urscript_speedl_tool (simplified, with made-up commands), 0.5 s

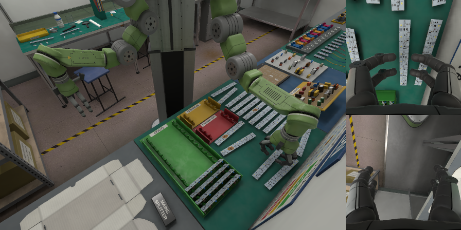R -477 583 607, 0 100 0, 78 0 -62, 126, tips 18 -74 147, 18 74 147, -18 74 147, -18 -74 147. L 396 694 380, 0 100 0, 63 0 -78, 28, tips 18 22 131, 18 -22 130, -18 -22 131, -18 22 130. Base. Camera 736, -3 74 67, 100 4 0

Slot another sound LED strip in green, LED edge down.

right: speedl(in_tool([0.000, 0.000, 0.000, 0.00, 0.00, 0.00]), a=5)
right: rq_move(0)
right: set_thumb([0.000, 0.000, 0.000])
right: set_index([0.000, 0.000, 0.000])
right: set_middle([0.000, 0.000, 0.000])
right: set_ring([0.000, 0.000, 0.000])
left: speedl(in_tool([-0.016, 0.002, 0.063, 0.00, -0.01, -0.02]), a=5)
left: rq_move(200)
left: set_thumb([0.000, 0.000, 0.000])
left: set_index([0.000, 0.000, 0.000])
left: set_middle([0.000, 0.000, 0.000])
left: set_ring([0.000, 0.000, 0.000])
set_base([0.000, 0.000, 0.000])
